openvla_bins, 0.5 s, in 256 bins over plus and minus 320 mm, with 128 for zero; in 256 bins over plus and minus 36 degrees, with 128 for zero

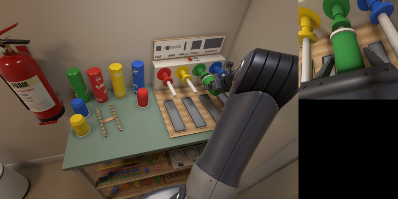R 349 -67 802, -13 11 99, 98 -16 14, 86. Base. Head -12 44. Camera 637, 0 -72 -70

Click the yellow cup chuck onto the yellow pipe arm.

128 121 112 123 127 134 200 128 128 128 128 128
